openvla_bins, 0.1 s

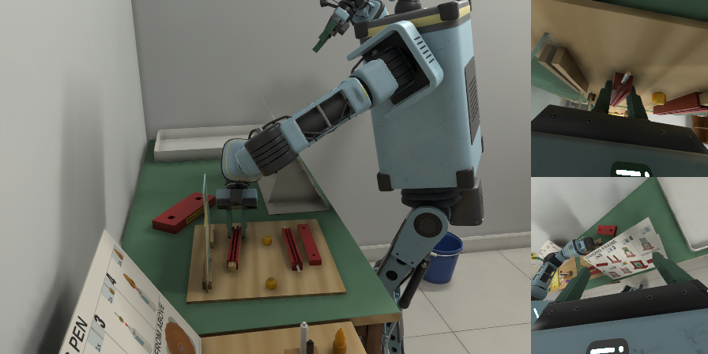R 188 -466 1629, -62 78 -9, -7 6 100, 110. L -79 154 1277, 0 95 -32, 100 -1 -1, 26. Base. Camera 652, -1 -93 -38

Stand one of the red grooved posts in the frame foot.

128 128 128 128 128 128 255 128 118 125 132 130 128 0 128 128 128
